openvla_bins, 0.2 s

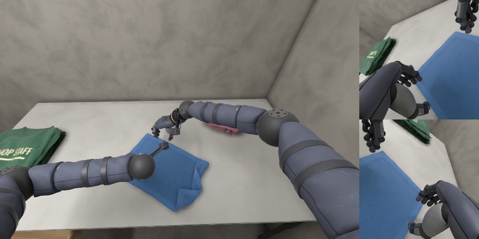R -78 86 753, -3 70 71, -96 -21 16, 48, tips 15 17 124, 21 79 125, 4 81 125, -13 82 121, -27 84 109. L -175 207 632, -2 69 72, 74 50 -46, 49, tips 15 -17 124, 21 -80 125, 4 -81 125, -13 -82 121, -28 -84 109. Base. Head 0 45. Camera 1494, 0 -71 -71

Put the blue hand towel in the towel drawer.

126 140 142 128 128 127 144 128 128 128 128 128 128 128 128 128 128 128 128 128 128 128 129 141 141 128 125 126 144 128 128 128 128 128 128 128 128 128 128 128 128 128 128 128 128 128 128 128 128
